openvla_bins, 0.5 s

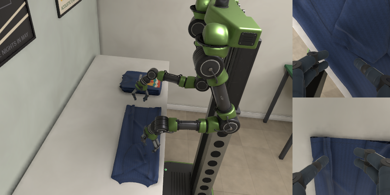R -48 9 1789, -10 79 60, 99 4 12, 48, tips 0 -33 145, 12 32 146, -12 32 147. L 21 295 1431, -3 81 59, -77 -39 50, 48, tips 0 33 145, 12 -32 146, -12 -32 146. Base. Camera 1175, 5 -80 -59

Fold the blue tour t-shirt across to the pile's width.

128 128 128 128 128 128 98 128 128 128 128 128 128 128 128 128 124 123 126 128 133 132 97 128 128 128 128 128 128 128 128 128 128 128 128
